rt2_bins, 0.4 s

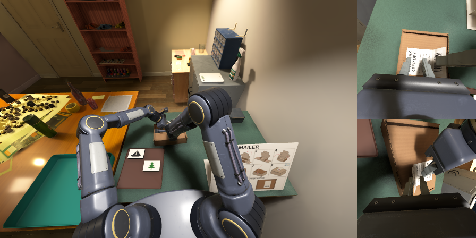R 535 -15 111, 55 0 -84, 84 2 55, 16. L 599 -10 91, 1 -62 -79, -100 -2 0, 30. Base. Head -6 48. Camera 51 -7 781, 67 -7 -74, -10 -99 0

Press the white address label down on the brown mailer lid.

0 128 126 127 128 128 128 218 128 128 128 128 128 128 185 128 128 128 128 128
